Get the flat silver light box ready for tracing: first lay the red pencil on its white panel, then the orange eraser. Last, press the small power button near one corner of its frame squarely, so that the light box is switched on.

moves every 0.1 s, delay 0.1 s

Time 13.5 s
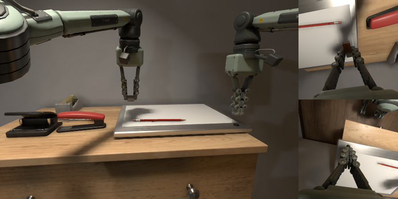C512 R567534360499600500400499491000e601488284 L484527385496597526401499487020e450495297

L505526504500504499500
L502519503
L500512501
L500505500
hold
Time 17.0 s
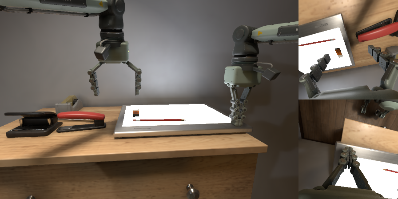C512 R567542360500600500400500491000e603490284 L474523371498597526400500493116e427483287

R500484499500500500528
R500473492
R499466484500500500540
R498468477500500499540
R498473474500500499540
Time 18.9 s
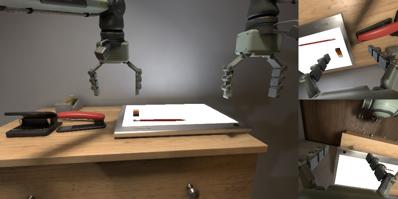C512 R566521346500600500400500491116e604483274 L474523371498597526400500493116e428483287

done
